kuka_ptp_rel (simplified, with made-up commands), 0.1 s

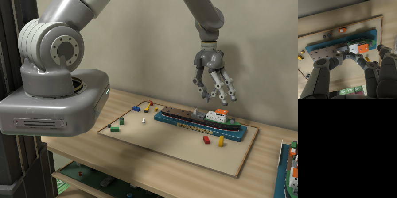R joints -49 43 -4 92 -16 52 75, 495 417 147, 6 -5 -100, 74 -67 8, 3, tips 0 -13 175, 30 95 176, 0 13 178, -30 95 176. Torso joints 869. Base. Camera 332 -660 567, -6 92 -39, 100 7 1

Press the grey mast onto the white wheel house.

PTP_REL {A1 2.14, A2 -0.13, A3 0.95, A4 0.14, A5 -0.60, A6 -0.59, A7 -4.82}
GRIP(0.0)
